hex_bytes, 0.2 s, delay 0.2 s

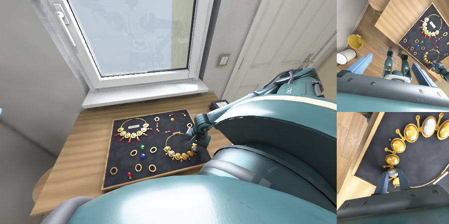R 141 564 307, -1 100 1, -87 -1 49, 27. L -344 126 100, 0 100 0, 77 0 64, 110. Base. Head -39 44. Camera 1403, 0 69 72, 100 0 0

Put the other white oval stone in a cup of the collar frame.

7FF8027EE800800800CFA800800800800800800000800800800800800
